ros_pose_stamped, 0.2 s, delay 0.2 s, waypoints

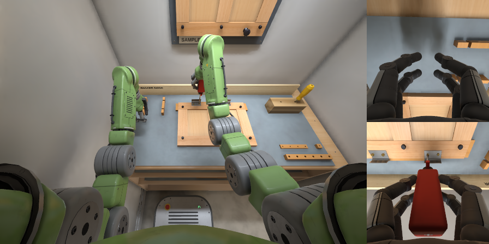R 681 -100 191, 31 0 -95, -2 100 -1, 35, tips 18 -25 146, 18 26 145, -18 25 145, -18 -25 146. L 533 219 103, 0 0 -100, 100 0 0, 22, tips 19 19 146, 18 -19 147, -18 -20 147, -18 20 146. Base. Head 0 56. Camera 102 1 689, 56 0 -83, 0 -100 0
right_pose: {position: {x: 0.6811, y: -0.1001, z: 0.1911}, orientation: {x: -0.013, y: 0.988, z: -0.003, w: 0.156}}
right_gripper: {position: 0.0348}
right_thumb: {thumb_x: 0.0183, thumb_y: -0.0250, thumb_z: 0.1460}
right_index: {index_x: 0.0184, index_y: 0.0259, index_z: 0.1452}
right_middle: {middle_x: -0.0184, middle_y: 0.0255, middle_z: 0.1454}
right_ring: {ring_x: -0.0184, ring_y: -0.0254, ring_z: 0.1458}
left_pose: {position: {x: 0.5335, y: 0.2194, z: 0.1030}, orientation: {x: 0.709, y: 0.706, z: 0.000, w: 0.002}}
left_gripper: {position: 0.0224}
left_thumb: {thumb_x: 0.0185, thumb_y: 0.0194, thumb_z: 0.1465}
left_index: {index_x: 0.0184, index_y: -0.0191, index_z: 0.1468}
left_middle: {middle_x: -0.0184, middle_y: -0.0196, middle_z: 0.1467}
left_ring: {ring_x: -0.0184, ring_y: 0.0199, ring_z: 0.1465}
base: {forward: 0.0000, left: 0.0000, turn_left: 0.000}
head: {pan: -0.002, tilt: 0.978}

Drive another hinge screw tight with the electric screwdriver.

right_pose: {position: {x: 0.6811, y: -0.1001, z: 0.1791}, orientation: {x: -0.013, y: 0.988, z: -0.003, w: 0.152}}
right_gripper: {position: 0.0201}
right_thumb: {thumb_x: 0.0176, thumb_y: 0.0081, thumb_z: 0.1309}
right_index: {index_x: 0.0184, index_y: -0.0191, index_z: 0.1222}
right_middle: {middle_x: -0.0174, middle_y: -0.0190, middle_z: 0.1210}
right_ring: {ring_x: -0.0174, ring_y: 0.0181, ring_z: 0.1217}
left_pose: {position: {x: 0.5349, y: 0.2192, z: 0.1024}, orientation: {x: 0.708, y: 0.707, z: -0.002, w: 0.000}}
left_gripper: {position: 0.0225}
left_thumb: {thumb_x: 0.0185, thumb_y: 0.0193, thumb_z: 0.1467}
left_index: {index_x: 0.0184, index_y: -0.0194, index_z: 0.1473}
left_middle: {middle_x: -0.0184, middle_y: -0.0199, middle_z: 0.1468}
left_ring: {ring_x: -0.0184, ring_y: 0.0200, ring_z: 0.1464}
base: {forward: 0.0002, left: 0.0002, turn_left: 0.000}
